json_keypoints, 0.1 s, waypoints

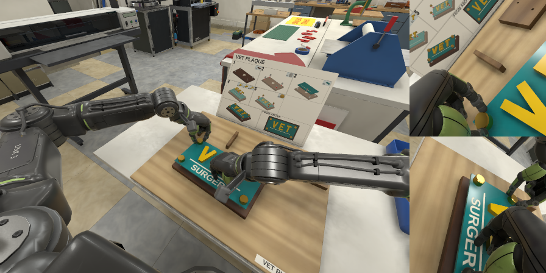R 359 96 71, 1 0 -100, 49 87 1, 20, tips 15 23 124, 15 71 125, 6 44 75, -10 40 66, -21 39 60. L 496 229 77, 0 1 -100, -87 49 0, 9, tips 9 -29 124, 22 -62 125, 7 -45 70, -10 -41 62, -22 -40 56. Base. Camera 94 33 528, 65 29 -70, 40 -92 0
{"right": {"points": [358.0, 95.5, 191.3, 349.8, 78.4, 71.2, 369.1, 113.0, 71.5], "thumb": [14.9, 22.6, 124.2], "index": [14.9, 70.8, 125.3], "middle": [6.4, 43.6, 74.5], "ring": [-9.6, 40.1, 66.4], "little": [-21.2, 38.9, 59.7]}, "left": {"points": [496.2, 227.8, 196.9, 483.6, 235.7, 77.0, 508.7, 221.7, 76.9], "thumb": [9.5, -29.5, 124.4], "index": [22.0, -61.6, 125.3], "middle": [6.9, -44.8, 69.7], "ring": [-9.6, -41.2, 62.0], "little": [-21.8, -39.8, 55.9]}, "base": [0.0, 0.0, 0.000]}

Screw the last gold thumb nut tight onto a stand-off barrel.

{"right": {"points": [357.9, 94.5, 176.9, 349.4, 77.7, 56.8, 369.0, 111.7, 57.1], "thumb": [17.2, 24.5, 124.9], "index": [14.2, 74.0, 126.3], "middle": [6.3, 43.6, 74.6], "ring": [-9.6, 40.1, 66.6], "little": [-20.8, 38.9, 58.8]}, "left": {"points": [497.0, 228.2, 195.7, 488.2, 233.8, 75.7, 505.6, 224.0, 75.7], "thumb": [1.8, -34.4, 124.6], "index": [29.0, -57.1, 125.1], "middle": [6.9, -44.8, 68.9], "ring": [-9.6, -41.2, 61.2], "little": [-21.6, -39.8, 56.0]}, "base": [0.1, 0.0, 0.000]}
